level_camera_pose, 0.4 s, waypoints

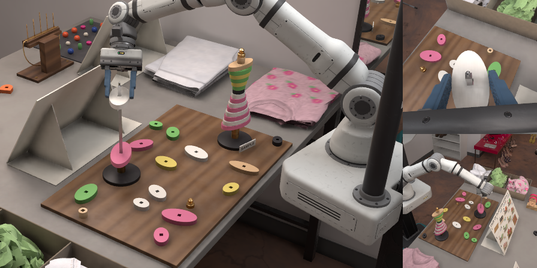R -185 863 1594, 0 71 -71, -100 -1 -1, 54. Camera 1144, 2 52 85, 100 -4 0
R454716648500571429400499499054

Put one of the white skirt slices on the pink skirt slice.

R454741649500571430400499499044
